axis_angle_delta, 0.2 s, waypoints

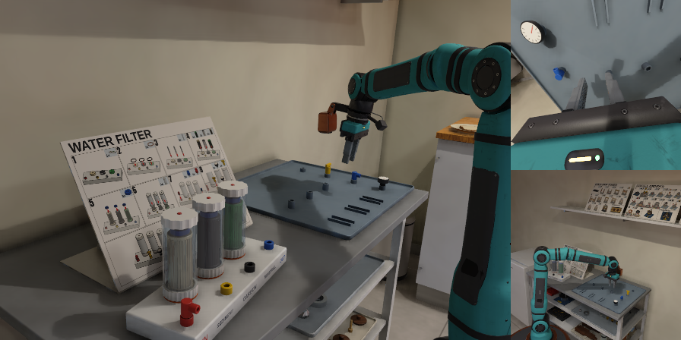R 529 -382 115, 13 1 -99, 0 100 1, 34. Camera 10 891 461, 54 -79 -28, -82 -57 4

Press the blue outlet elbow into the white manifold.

position: 0.8 -6.9 -2.3; rotation: -0.11 -0.11 -0.99 5.2
